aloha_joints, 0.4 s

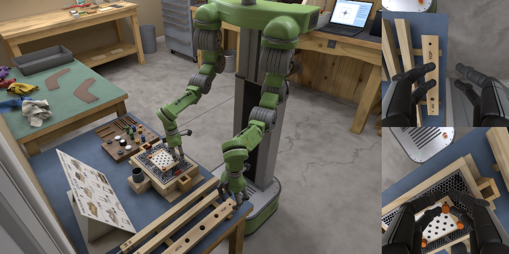R joints -19 -24 86 34 49 -126 5, 442 -51 778, -9 5 -99, 50 86 0, 10, tips 19 -13 146, 18 13 146, -18 14 147, -18 -14 147. L joints 18 -15 74 50 54 -140 -55, 479 330 820, 0 0 -100, 0 100 0, 36, tips 18 26 146, 18 -26 146, -18 -25 147, -18 26 147. Torso joints 640. Base. Camera 990 748 1663, -50 -63 -60, -75 66 -6
[0.322, -0.268, 1.294, 0.875, 0.938, -2.437, -0.952, 0.29, 0.018, 0.026, 0.146, 0.018, -0.026, 0.146, -0.018, -0.025, 0.147, -0.018, 0.026, 0.147, -0.335, -0.414, 1.509, 0.598, 0.853, -2.195, 0.079, 0.08, 0.019, -0.013, 0.146, 0.018, 0.013, 0.146, -0.018, 0.014, 0.147, -0.018, -0.014, 0.147, 0.640, 0.000, 0.000, 0.000]

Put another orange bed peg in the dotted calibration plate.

[0.322, -0.268, 1.293, 0.875, 0.937, -2.437, -0.952, 0.28, 0.018, 0.026, 0.146, 0.018, -0.026, 0.146, -0.018, -0.026, 0.147, -0.018, 0.026, 0.147, -0.334, -0.409, 1.494, 0.599, 0.843, -2.180, 0.069, 0.08, 0.019, -0.013, 0.146, 0.018, 0.012, 0.147, -0.018, -0.001, 0.141, -0.018, 0.001, 0.141, 0.640, 0.000, 0.000, 0.000]
